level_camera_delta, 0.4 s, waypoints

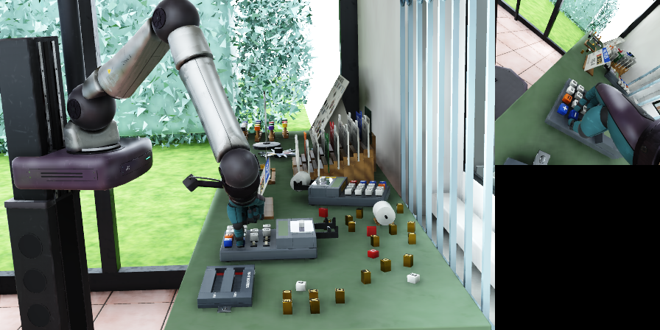R -38 452 1384, 0 99 16, 5 -16 99, 9, tips 16 29 124, 15 61 125, 6 45 63, -10 43 56, -22 42 51. Base. Camera 501, -1 21 98, 100 5 0

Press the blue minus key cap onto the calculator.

R500490500491500500502t500500500i499505501m500500500r500500501l501500501 B500500500
